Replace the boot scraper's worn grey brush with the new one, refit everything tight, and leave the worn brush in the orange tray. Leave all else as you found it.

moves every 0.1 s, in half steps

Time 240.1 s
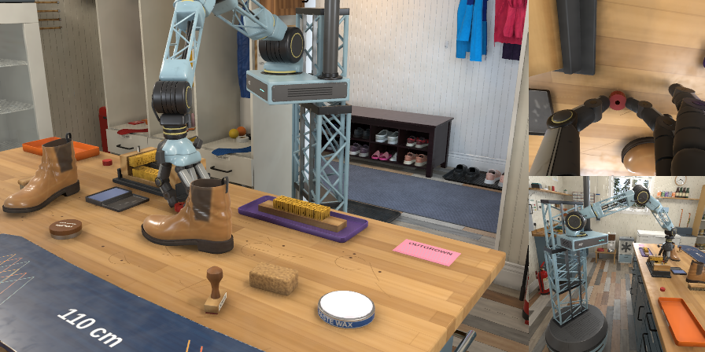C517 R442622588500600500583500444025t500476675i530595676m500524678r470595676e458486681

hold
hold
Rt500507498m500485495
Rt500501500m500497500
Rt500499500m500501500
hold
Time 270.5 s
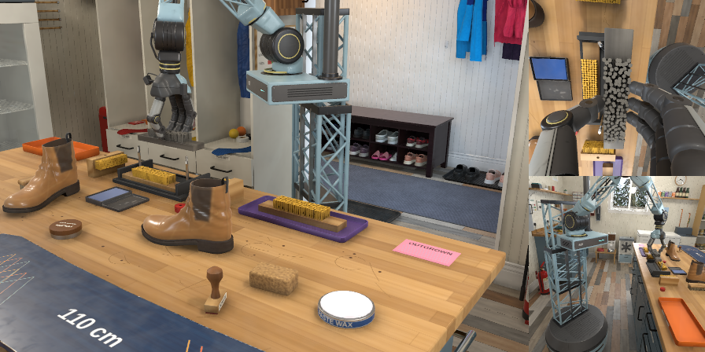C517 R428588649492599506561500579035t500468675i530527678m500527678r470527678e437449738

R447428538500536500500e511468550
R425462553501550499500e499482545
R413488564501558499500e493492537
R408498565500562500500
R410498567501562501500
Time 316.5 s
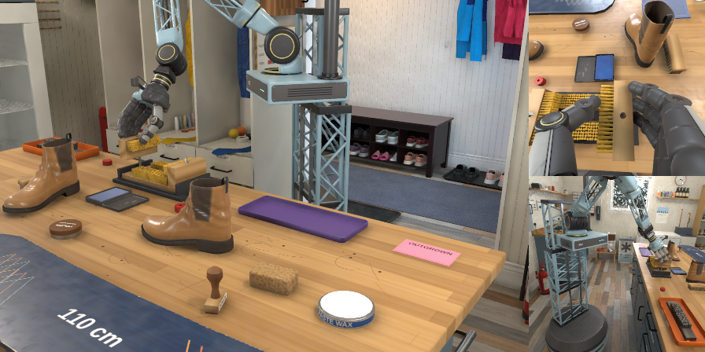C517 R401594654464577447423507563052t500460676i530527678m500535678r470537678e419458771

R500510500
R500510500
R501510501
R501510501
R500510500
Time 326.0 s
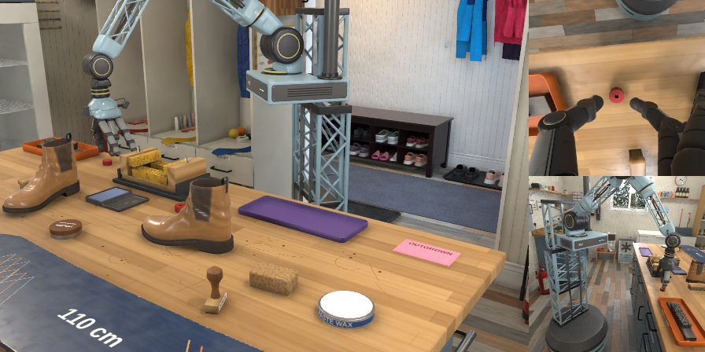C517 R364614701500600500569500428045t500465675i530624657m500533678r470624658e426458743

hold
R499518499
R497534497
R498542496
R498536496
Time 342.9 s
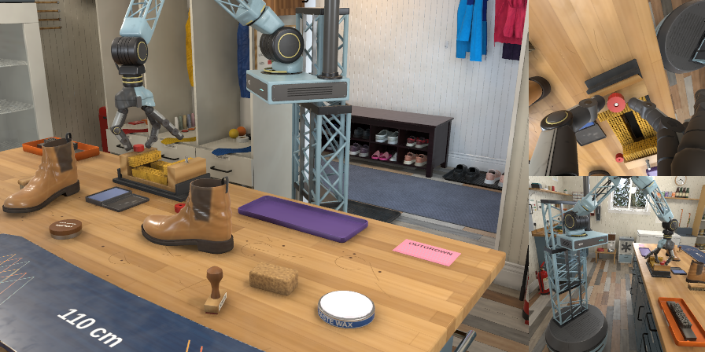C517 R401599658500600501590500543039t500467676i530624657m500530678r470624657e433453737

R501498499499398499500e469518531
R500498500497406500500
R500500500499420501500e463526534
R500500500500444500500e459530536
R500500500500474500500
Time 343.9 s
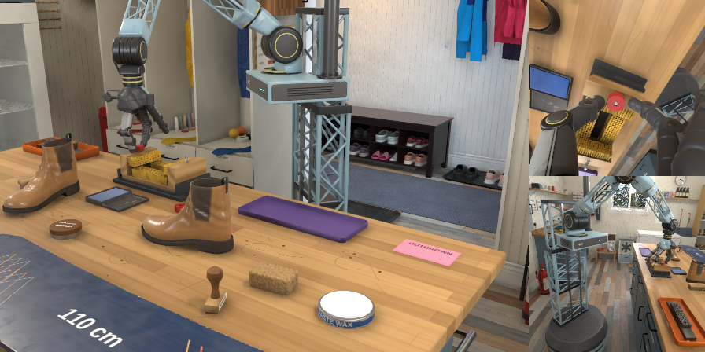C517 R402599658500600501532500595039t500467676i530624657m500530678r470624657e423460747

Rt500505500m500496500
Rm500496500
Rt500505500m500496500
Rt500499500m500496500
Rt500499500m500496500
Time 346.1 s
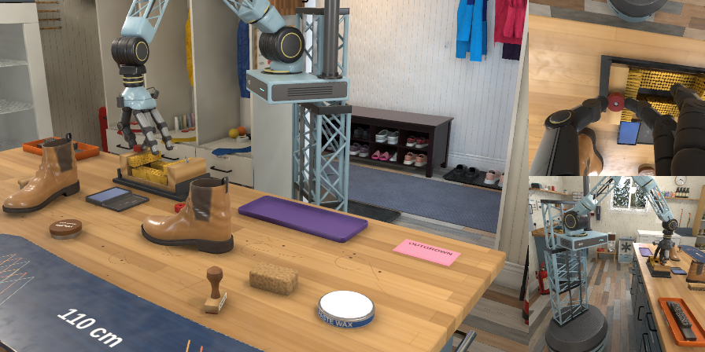C517 R402599657500600500583500444025t500473675i530597675m500522677r470597676e442449729

R500502500501606501500
R501502501501606501500
R501502501501606501500
R500502503501606501500
R500502503501604501500
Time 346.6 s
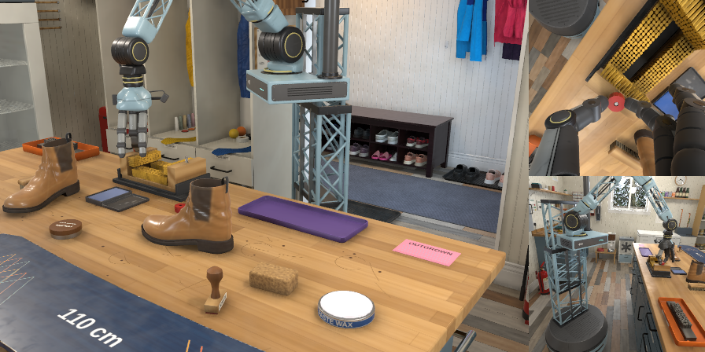C517 R402599657500600500492500400025t500474675i530595676m500522677r470597676e452447720

R500502503503604500500
R500502503501606499500e540502458
R501504501501606501500
R501504501501606501500
R500504503503606500500
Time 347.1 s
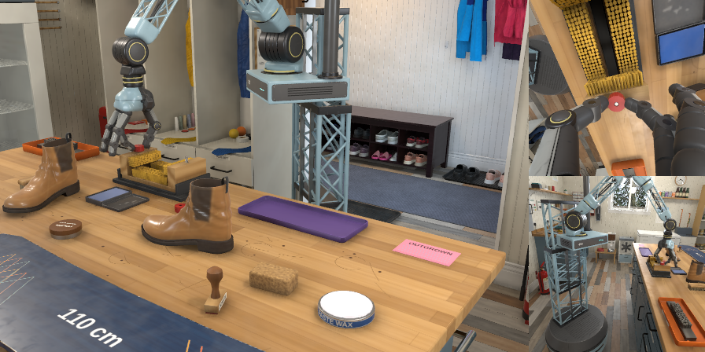C517 R401599657499600499414499449025t500474675i530595676m500522677r470597676e462447710

R500504503501606499500
R503504503503604500500
R503504503503604500500
R503504503503606500500
R503504503503606500500
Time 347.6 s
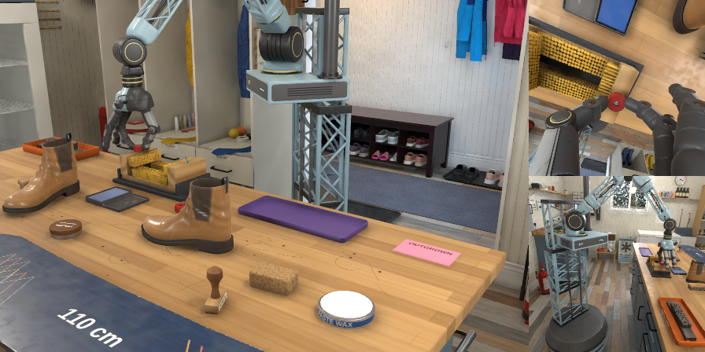C517 R401599657500600500405500532025t500474675i530595676m500522677r470597676e471449701

R503504503503606500500
R503504503500604500500
R503504503501602501500
R503504503503600500500
R503506503503600500500e539528460
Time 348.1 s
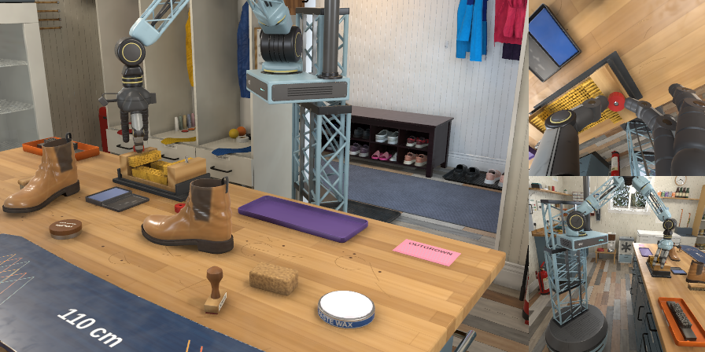C517 R401599657500600500479500598025t500474675i530595676m500522677r470597676e481453692

R503506503500600500500
R504504501500600500500
R501506501503598500500
R503506500503596500500
R503506500503596500500
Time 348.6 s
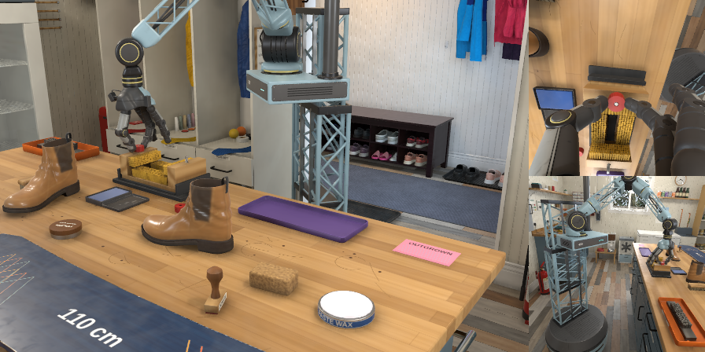C517 R401599657500600500557500582025t500474675i530595676m500522677r470597676e490460683

R501506501500592500500e531534466
R503506500500580500500
R503506500501560501500
R501506501501530499500
R501506501501508499500
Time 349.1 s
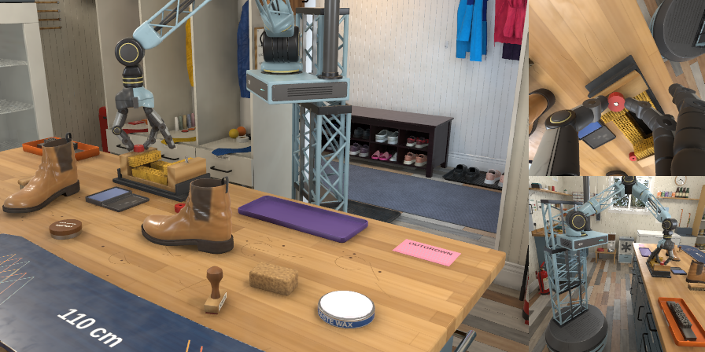C517 R402599657500600500597500526025t500474675i530595676m500522677r470597676e496466677

hold
hold
R500500500500500500500
hold
hold
hold
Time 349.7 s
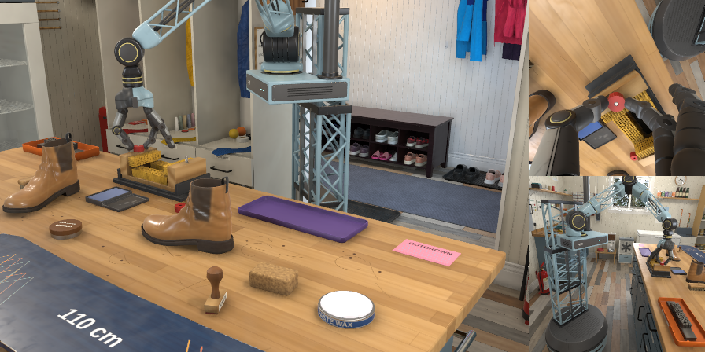C517 R402599657500600500597500525025t500474675i530595676m500522678r470597676e496466677

R500504500500494500500t500509497m500485495
R501506501500490500500t500502499m500496499
R501506501500488500500t500499500m500501500
R501504501500486500500
R500504500500480500500t500499500m500501500
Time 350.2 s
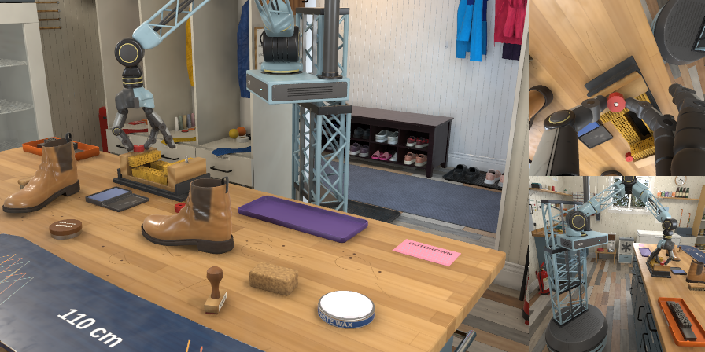C517 R402599657500600500594500533028t500472675i530595676m500524678r470597676e495465678

R501502501500468500500m500501500
R501500501500442500500t500496500m500503500
R501500501499420499500t500494500i500512494m500506500r500511494
R500500500499406499500t500494500i500520489r500516490
R500500500499402499500i500520488r500516490e469474528
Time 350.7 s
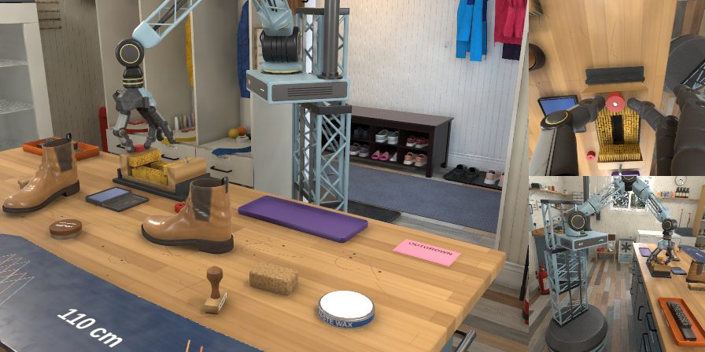C517 R402600657500600500562500578039t500467675i530605671m500529678r470606671e489460683

R500500500499402499500i500516489r500515489
R500500500499402499500t500500501i500511491r500512490
R499500501500402500500i500508494r500509493
R501498501499400499500t500499500i500505496r500506495
R503500500499400499500t500501500m500501500
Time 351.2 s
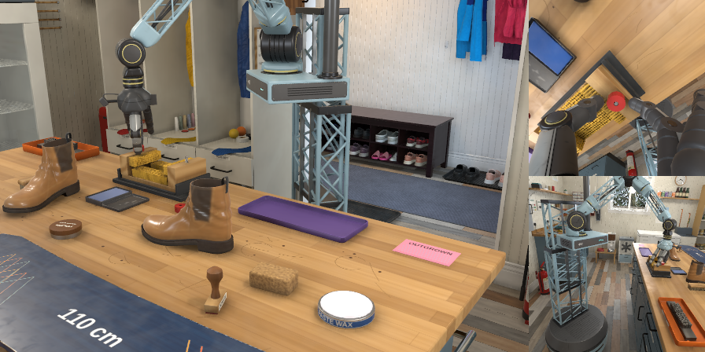C517 R402600657500600501477499597042t500465676i530624657m500530678r470625657e481454692

R500498500499398499500t500502500m500500501
R499498501499398499500m500500501r500502498
R500498500499398499500m500499500
R500498500497398500500
R501498501497398500500e468488533
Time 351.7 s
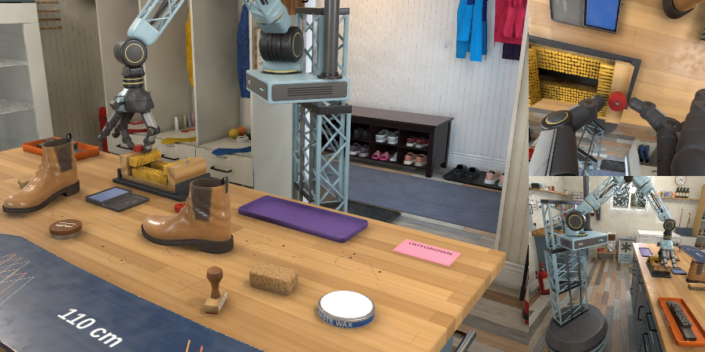C517 R402600657500600500408500540040t500467676i530625657m500530678r470623659e471449701

R500500503499396499500
R499500501499394499500m500501500
R499500501499394499500
R501498501499394499500
R501498501499394499500
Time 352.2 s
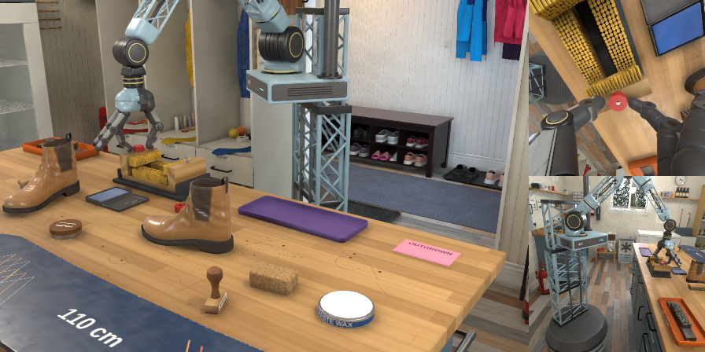C517 R402600658500600500415500448040t500467676i530625657m500531678r470623659e462447710

R499498501499394499500
R499500501499394499500
R500500500499392499500
R500500500499392499500
R499498501499394499500
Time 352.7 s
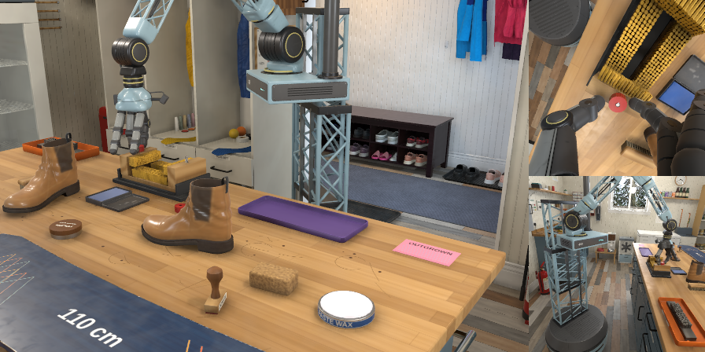C517 R402600657500600500495500400040t500467676i530625657m500531678r470623659e451447720

R499498501499394499500e468506533
R500500500499394499500
R500500500499394499500
R499500501497394500500
R499498501497396500500
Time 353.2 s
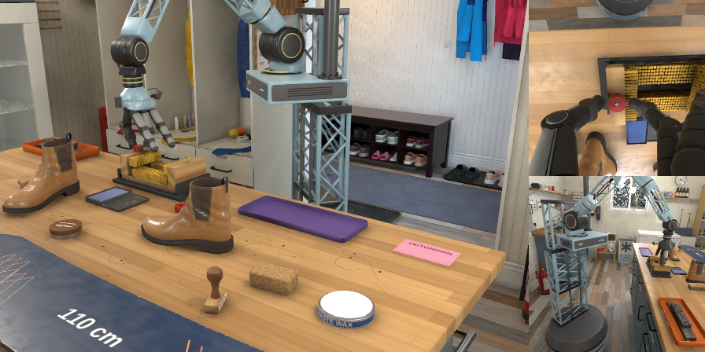C517 R402600658501600500573500432040t500467676i530625657m500531678r470623659e442449729

R500498500500398500500
R500500500500398500500
R500500500499398499500
R500498500499398499500
R500500500499398499500
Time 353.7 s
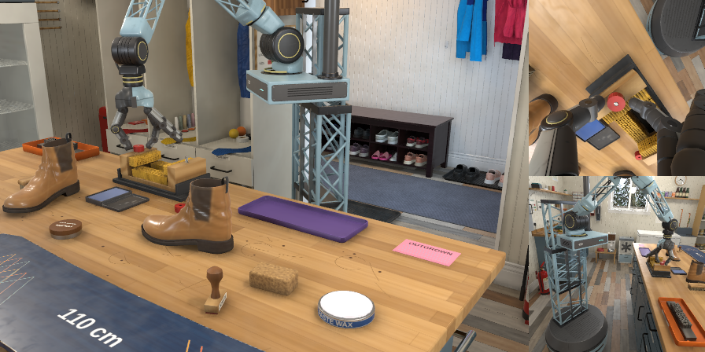C517 R402599658500600500596500528040t500467676i530625657m500531678r470623659e432454738

R500500500500400500500
R500500500499402501500
R500500500497406500500
R500500500499416499500
R499500501500438500500e461534535
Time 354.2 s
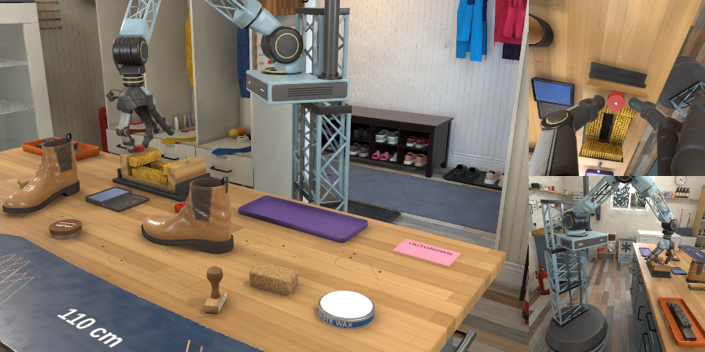C517 R402600658500600500541500591040t500467676i530625657m500531678r470623659e423460746

R500498500500468500500
hold
hold
hold
hold
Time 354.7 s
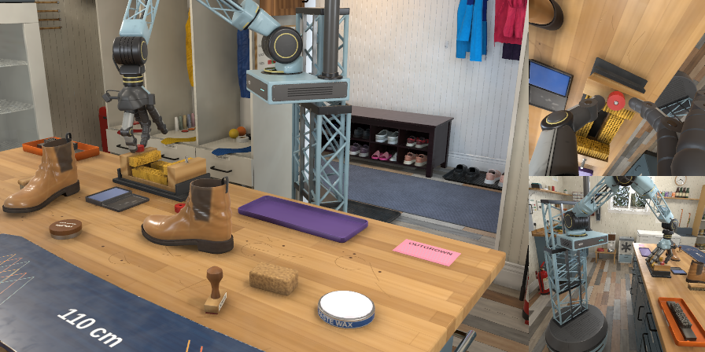C517 R402600658500600500528500596040t500467676i530625657m500531678r470623659e419463750

Rt500501500m500499500r500502498
Rt500505500m500495500
hold
Rt500505500m500495500
Rt500505500m500495500
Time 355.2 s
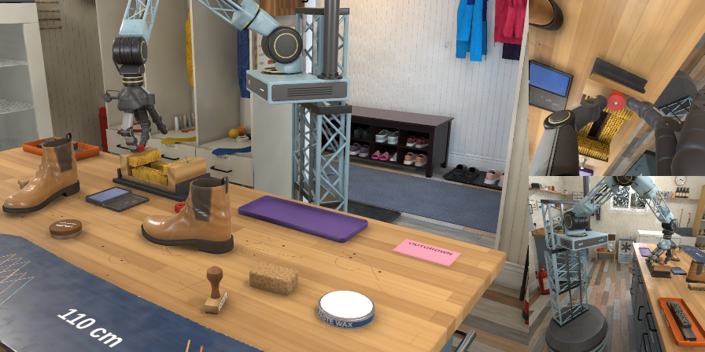C517 R402600658500600500528500596032t500471676i530625657m500526678r470622659e420463750

Rt500500499m500495500
Rt500499500m500495500
Rt500505499m500494498r500502498
Rt500512497i500496503m500487495r500499501
Rt500517495i500492507m500480492r500495504
Ri500493506m500479492r500492506
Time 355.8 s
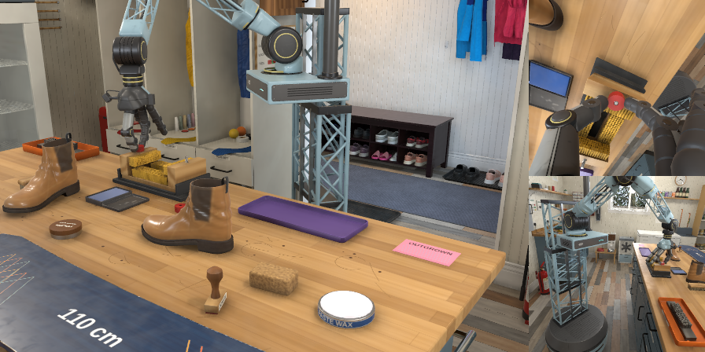C517 R402600658500600500528500596026t500473676i530621660m500522678r470620661e420463750

R500500500500522500500t500516495i500492506r500491507
R501500501500550500500i500492506r500492506
R501500501500574500500i500492506r500492505
R501500501500590500500i500492505m500478492r500495503
R501500501501596499500i500494504r500496502
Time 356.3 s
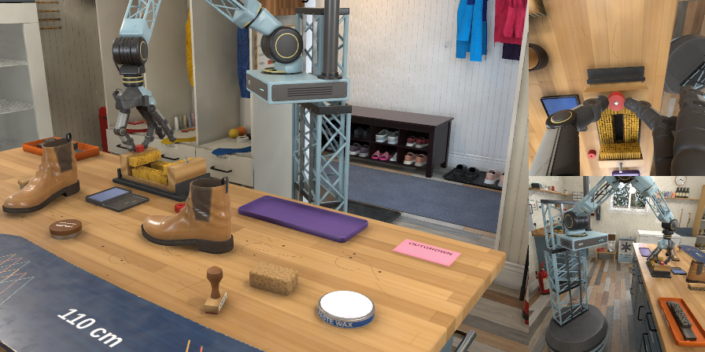C517 R402600658500600500569500572025t500474676i530609669m500522678r470607670e424459746

R500500500503600500500r500494503
R500502500503602500500i500496502r500494503
R501502501501602501500i500498501m500478491r500494503
R501502501500600500500i500498501r500494503
R500502500500600500500i500497501r500495502
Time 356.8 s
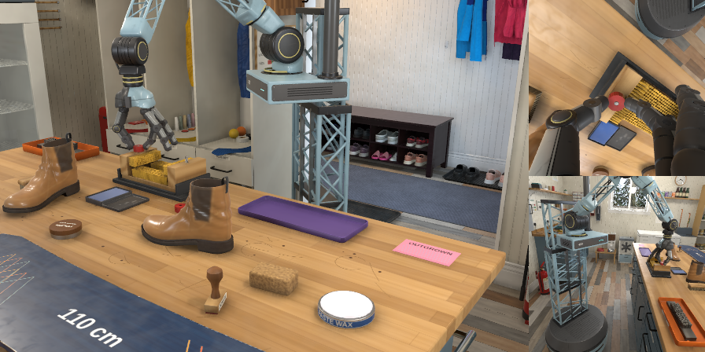C517 R402599657500600500598500480025t500474676i530603673m500522678r470598675e433453737

R500502500503602500500
R499502501503602500500i500497502r500497501
R500502500501604501500i500495502
R500502503501606501500
R500502503501606501500i500498501
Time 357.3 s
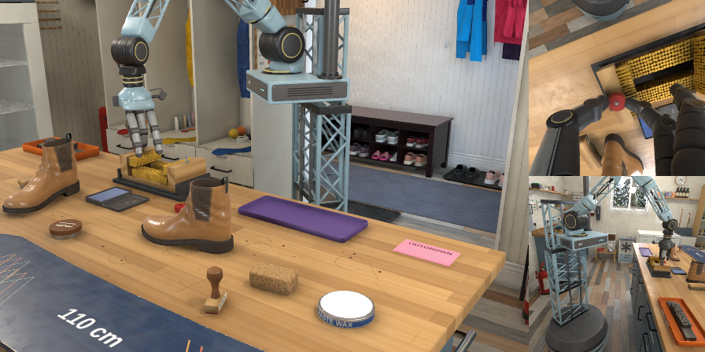C517 R402599657500600500542500409025t500475676i530596676m500523678r470595676e443449728

R500504500500606500500t500514495i500498501
R500504503500606500500
R500504503503606500500
R500504503503606500500
R500504503503606500500
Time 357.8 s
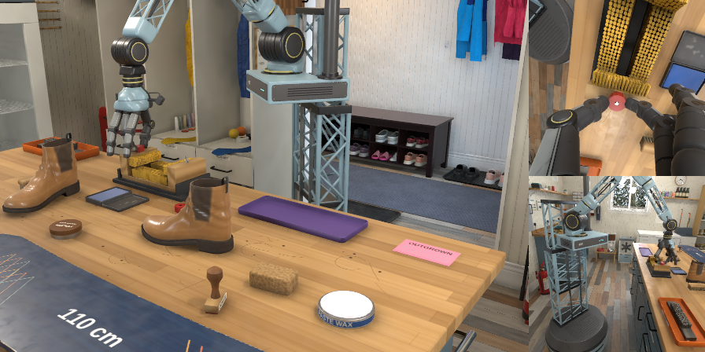C517 R401599657500600499449500414025t500475676i530595676m500523678r470595676e452447719

R500504503501606501500
R500504503501606501500
R500504503503606500500
R500504503503606500500
R500504503503606500500
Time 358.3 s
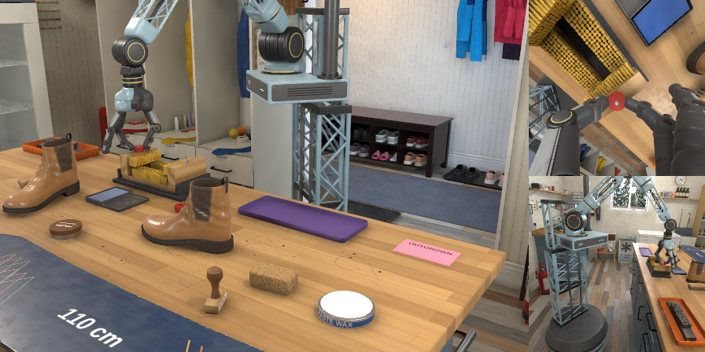C517 R401599657500600500400500493025t500475676i530595677m500523678r470595676e462447710

R502504504501606501500
R502506504501606501500
R502506504503606500500e542514457
R502504504501604499500
R502504504503604500500
